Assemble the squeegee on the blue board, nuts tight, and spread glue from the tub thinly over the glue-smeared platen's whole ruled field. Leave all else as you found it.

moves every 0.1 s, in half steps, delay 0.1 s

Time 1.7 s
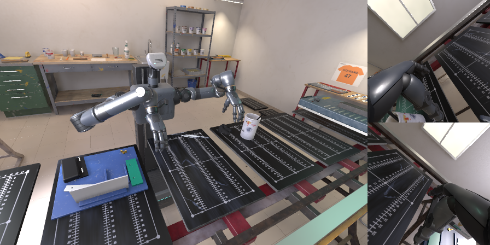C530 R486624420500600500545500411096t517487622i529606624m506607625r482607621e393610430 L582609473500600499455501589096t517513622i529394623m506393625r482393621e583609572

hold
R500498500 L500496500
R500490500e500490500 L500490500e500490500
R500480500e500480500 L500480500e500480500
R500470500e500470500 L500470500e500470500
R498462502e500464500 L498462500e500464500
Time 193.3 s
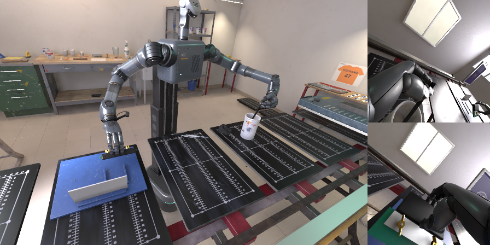C530 R441629405519589459539455419046t516515624i526577625m506578625r485578621e410576526 L635593492411525461458489590000t517460624i524445625m506447625r486457556e613565602

Ri499475494r498496499 L500474500502500500500
Ri499475494r498496499 L500474500
Ri499475494r498496499 L502474500
Ri499475494r497496500 L502476500
Ri499475494r497496500 L500476500
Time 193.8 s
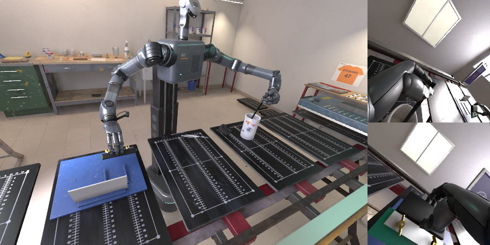C530 R441629405518589459539455420046t516515624i526577625m506578625r485578621e410576526 L636586491411525461458488590000t517460624i524445625m506447625r486457556e614562603

Ri499475494r497496500 L500476500500500502500
Ri499475494r497496500 L502476500
Ri499475494r497496500 L502476500
Ri499475494r497496500 L500476500502500500500
Ri499475494r497496499 L500482500
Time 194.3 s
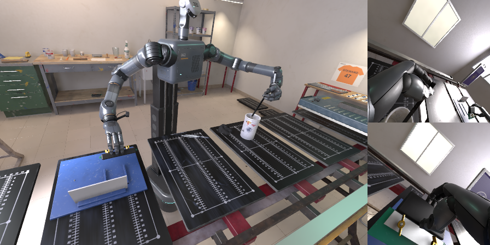C530 R441629405518589459539455420046t516515624i526577625m506578625r485578621e410576526 L636580491411525462458487590000t517460624i524445625m506447625r486457556e615560603

Ri499475494r497496499
Ri499475494r497496499
Ri499475494r497496500
Ri499475494r497496500
Ri499475494r497496500 Lt503476489m500515491
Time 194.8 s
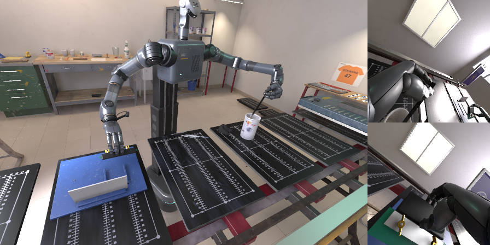C530 R441629405518589459539455420046t516515624i526577625m506578625r485578621e410576526 L636578491411525462458487590000t517460624i524445625m506447625r486457556e615559603

Ri499475494r497496500 L500500500
Ri499475494r497496500 L500496500
Ri499475494r497496500 L502476500
Ri499475494r497496499 L502454498498500502500e506478501
Rt508549480i499475494r497496499 L493432491498502504500e506484497
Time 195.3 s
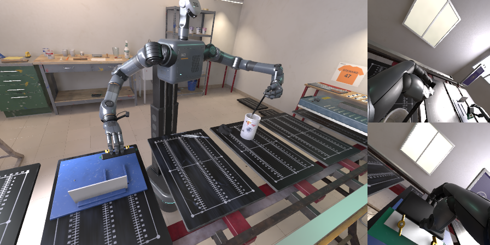C530 R441629405518589459539455420046t516515624i526577625m506578625r485578621e410576526 L636575491411525462458487590000t517461623i524445625m506448625r486457556e616557603

Ri499475494r497496499 L479426478501504506500e507496487
Ri499475494r497496500 L451456460503508512500e508504479
Ri499475494r497496500 L425494447504510516500
Ri499475494r497496500 L409516450502510514500
Ri499475494r497496500 L405524461499510510500
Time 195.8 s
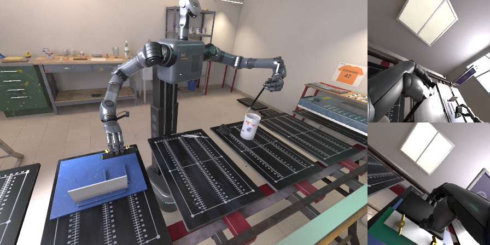C530 R441629405518589459539455419046t516515624i526577625m506578625r485578621e410576526 L623564481407517468465481592000t517461623i524445624m506448625r486457556e617559599

Ri499475494r497496500 L400530472499508506500
Ri499475494r497496500 L399532478498506504500e496516497
Ri499475494r497496499 L401530480497506504500e495516495
Ri499475494r497496499 L401532480497508504500
Rt507549480i499475494r497496499 L401532478498508504500
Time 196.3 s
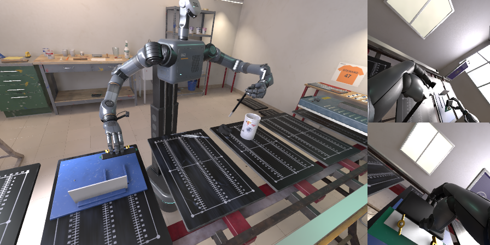C530 R441628405518589459539455420046t517515624i526577625m506578625r485577621e410576526 L596572473404511475473481595000t517461623i524445624m506448625r486457556e616565596

Ri499475494r497496500 L401532478498508504500
Ri499475494r497496500 L401530478498508504500
Ri499475494r497496500 L401532478498506504500e498522470
Ri499475494r497496500 L401530478497506504500e500520466
Ri499475494r497496500 L401530478497506504500e497524460
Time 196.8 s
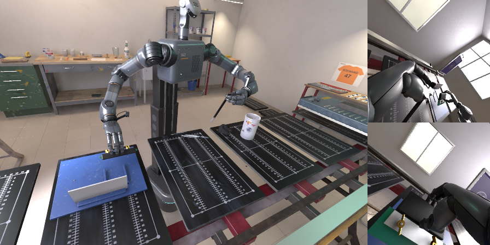C530 R441629405518589459539455420046t516515624i526577625m506578625r485578621e410576526 L568581467402506482481482597000t517461623i524445624m506448625r486457556e615572588

Ri499475494r497496500 L401532478498508502500
Ri499475494r497496499 L401532478498508502500
Ri499475494r497496499 L401530478498506504500
Ri499475494r497496499 L401532480498506504500
Ri499475494r497496500 L401532480498506504500
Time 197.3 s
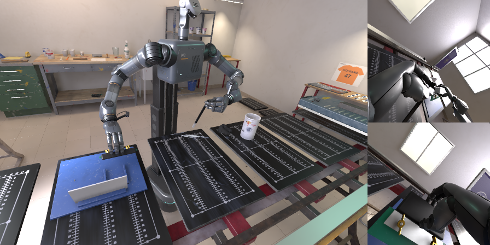C530 R441629405518589459539455419046t516515624i526577625m506578625r485577621e410576526 L540590460401502490489484598000t517461623i524445624m506448625r486457556e612580574

Ri499475494r497496500 L403532477498506504500
Ri499475494r497496500 L401532478498508504500e474520433
Ri499475494r497496500 L401532478498508502500
Ri499475494r497496500 L403532477498506502500
Ri499475494r497496499 L403532477498506504500
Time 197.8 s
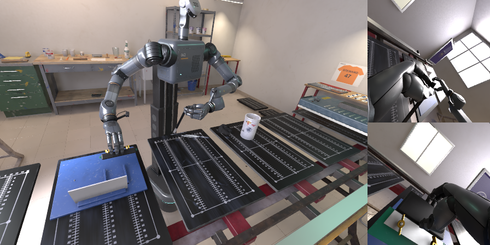C530 R441629405518589459539455419046t516515624i526577625m506578625r485578621e410576526 L512599454400498497498485599000t517461623i524445624m506448625r486457556e602588556

Ri499475494r497496499 L407530479498506504500
Rt506549480i499475494r497496499 L415528482498506502500
Ri499475494r497496500 L436522486498504502500
Ri499475494r497496500 L461514491
Ri499475494r497496500 L483506496500500500500
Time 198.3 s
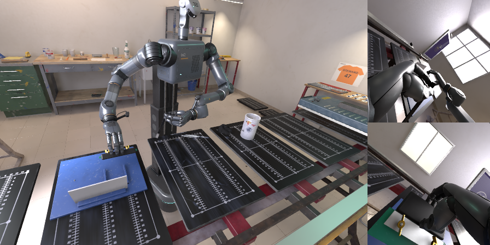C530 R441629405518589459539455419046t515515624i526577625m506578625r485578621e410576526 L490606449400494503504487599000t517461623i524445624m506448625r486457556e587596546

Ri499475494r497496500
Ri499475494r497496500 L502500502
Rt508549480i499475494r497496499
Ri499475494r497495499
Ri499475494r497496499 Lt502476490i499514494
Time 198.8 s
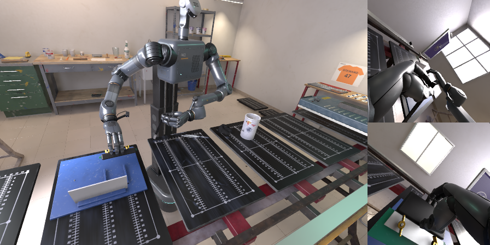C530 R441629405518589459539455420046t515515624i526577625m506578625r485578621e410576526 L489606448400495503503487599000t517461623i524445624m506448625r486457556e587596546

Ri499475494r497496500
Ri499475494r497496500
Ri499475494r497496500 L502502502
Ri499475494r497496500 L508518499498500502500
Ri499475494r497496500 L516532498498500504500
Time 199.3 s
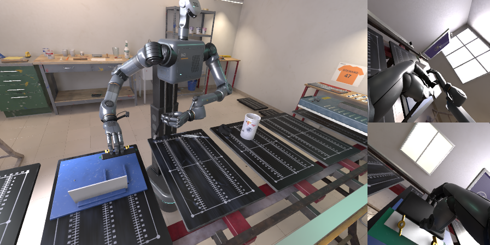C530 R441629405518589459539455419046t516515624i526577625m506578625r485578621e410576526 L489607448400495503504487599000t516461624i524446624m506448625r486457556e585598548

Ri499475494r497496500 L525534503498500504500
Ri499475494r497496499 L531526510
Ri499475494r497496499 L544516517500498502500
Ri499475494r497496499 L553510526
Ri499475494r497496500 L560504531e531496539
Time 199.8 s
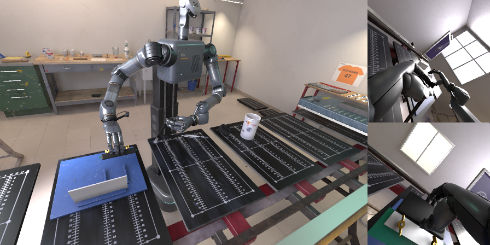C530 R441629405518589459539455419046t516515624i526577625m506578625r485578621e410576526 L498614451400491502503488599000t516461624i524446624m506447625r486457556e582603557

Ri499475494r497496500 L564500531
Ri499475494r497496500 L564500531
Ri499475494r497496500 L562500529
Ri499475494r497496500 L553500526
Ri499475494r496496500 L538500518
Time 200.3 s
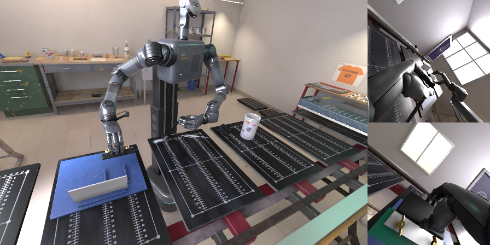C530 R441629405519589459539455420046t516515624i526577625m506578625r485578621e410576526 L515614459400492502503487599000t516461624i524446624m506447625r486457556e588602568

Ri499475494r496496499 L519500510
Ri499475494r496496499
Ri499475494r496496500
Ri499475494r496496500
Ri499475494r496496500
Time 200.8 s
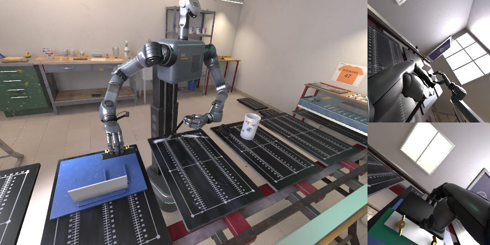C530 R441629405519589459539455419046t516515624i526577625m506578625r485578621e410576526 L518614460400491502503488599000t516461624i524446624m506447625r486457556e589602570

Ri499475494r496496500
Rt508549480i499475494r496496500
Ri499475494r496496500
Ri499475494r496496499 L512494503500500498500
Ri499475494r496496499 L529484507502498496500
